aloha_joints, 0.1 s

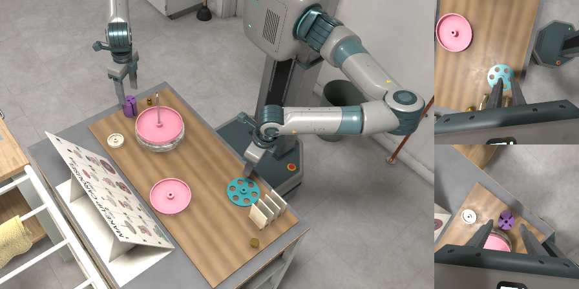R joints 101 26 -104 89 -80 81 -60, 659 -120 115, 0 0 -100, -86 -51 0, 75. L joints 118 69 -122 116 99 -74 -26, 519 395 115, 5 -12 -99, -93 -36 0, 20. Torso joints 721. Base. Camera 1101 863 1175, -42 -45 -79, -78 62 6
[2.059, 1.204, -2.131, 2.018, 1.734, -1.287, -0.455, 0.16, 1.757, 0.451, -1.814, 1.549, -1.402, 1.413, -1.038, 0.59, 0.721, 0.000, 0.000, 0.000]

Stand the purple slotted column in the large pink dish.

[2.088, 1.280, -2.136, 1.946, 1.720, -1.411, -0.778, 0.16, 1.757, 0.451, -1.814, 1.549, -1.403, 1.413, -1.038, 0.59, 0.721, 0.000, 0.000, 0.000]
